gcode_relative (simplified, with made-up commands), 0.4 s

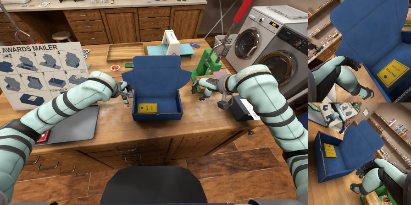R 426 -187 151, 12 7 -99, 83 54 14, 26, tips 13 20 104, 18 59 105, 4 59 105. L 450 111 110, 1 -17 -99, -100 0 -1, 66, tips 13 0 104, 18 -78 105, 4 -79 105. Base. Head -1 49. Camera 110 -1 531, 59 -1 -81, -1 -100 0

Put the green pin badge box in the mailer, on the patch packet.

T1 G91 G1 X0.0 Y0.4 Z0.1
T2 G91 G1 X-11.6 Y93.8 Z-5.9 A1.7 B-0.1 C-8.9 S66.0
